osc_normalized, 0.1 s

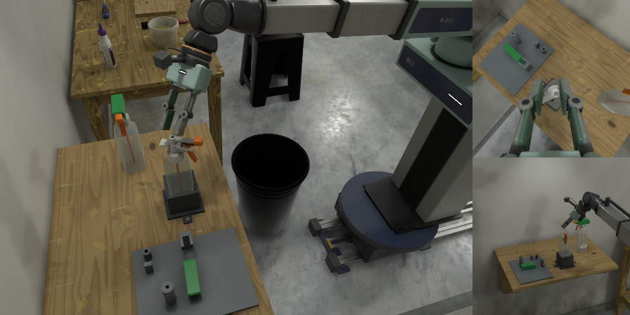R 923 158 1069, 47 41 -78, 67 -74 1, 23. Camera 954 719 1543, -20 -67 -72, -96 28 1

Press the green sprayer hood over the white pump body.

[0.005, 0.110, -0.068, -0.065, 0.040, 0.073, 0.12]
